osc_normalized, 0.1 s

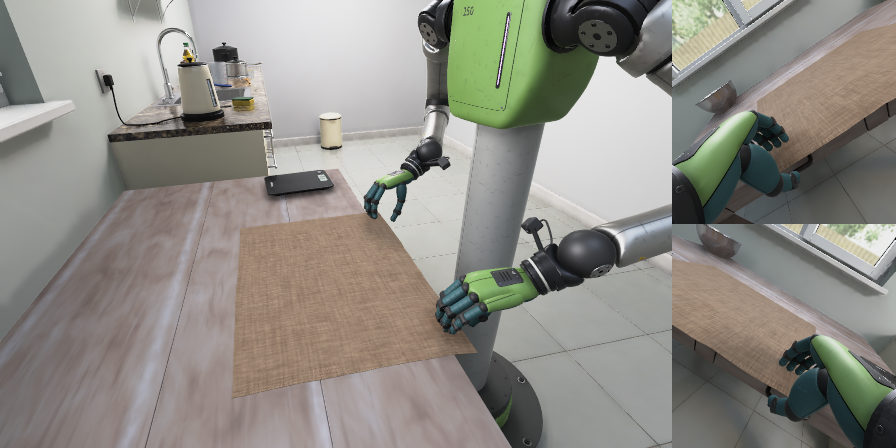R 268 -118 16, 34 20 -92, 94 -5 34, 46, tips 15 16 124, 21 77 125, 4 77 125, -12 78 122, -27 80 109. L 339 288 15, 29 -23 -93, -91 25 -34, 46, tips 15 -16 124, 21 -77 125, 4 -77 125, -12 -78 122, -27 -80 109. Camera 705 668 472, -31 -83 -47, -93 37 -4

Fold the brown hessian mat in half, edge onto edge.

[0.001, -0.004, -0.015, 0.043, -0.069, -0.061, 0.04, 0.000, 0.000, 0.000, 0.000, 0.000, 0.000, 0.000, 0.000, 0.000, 0.000, 0.000, 0.000, 0.000, 0.000, 0.000, -0.003, 0.000, -0.013, -0.047, -0.046, 0.040, 0.04, 0.000, 0.000, 0.000, 0.000, 0.000, 0.000, 0.000, 0.000, 0.000, 0.000, 0.000, 0.000, 0.000, 0.000, 0.000]
